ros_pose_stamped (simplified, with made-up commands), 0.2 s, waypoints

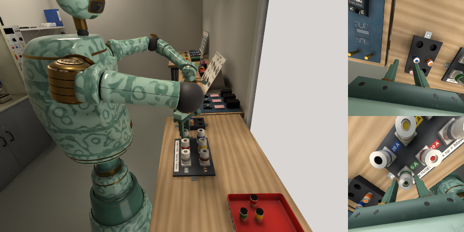R 395 1 73, 0 0 -100, -70 -71 0, 43. L 483 224 105, 0 0 -100, -21 -98 0, 38. Base. Camera 234 -763 563, 13 88 -46, 98 -18 -6
right_pose: {position: {x: 0.3947, y: 0.0012, z: 0.0730}, orientation: {x: 0.925, y: -0.381, z: 0.001, w: 0.001}}
right_gripper: {position: 0.0433}
left_pose: {position: {x: 0.4834, y: 0.2240, z: 0.1047}, orientation: {x: 0.995, y: -0.104, z: 0.000, w: 0.001}}
left_gripper: {position: 0.0384}
base: {forward: 0.0000, left: 0.0000, turn_left: 0.000}

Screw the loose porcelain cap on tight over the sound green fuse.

right_pose: {position: {x: 0.3949, y: 0.0013, z: 0.0730}, orientation: {x: 0.988, y: -0.152, z: 0.003, w: 0.001}}
left_pose: {position: {x: 0.4831, y: 0.2242, z: 0.1048}, orientation: {x: 0.995, y: -0.098, z: 0.000, w: 0.003}}
base: {forward: 0.0002, left: 0.0000, turn_left: 0.000}
